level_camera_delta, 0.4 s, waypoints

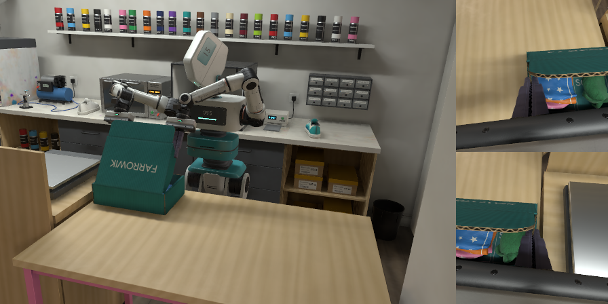R -510 528 1595, -14 83 -55, -95 5 31, 2. L -214 528 1520, -14 82 -55, -98 -5 18, 2. Base. Camera 747, 1 32 95, 100 -4 0

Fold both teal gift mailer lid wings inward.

R502509506494500501502 L501508505495500501502 B500500500
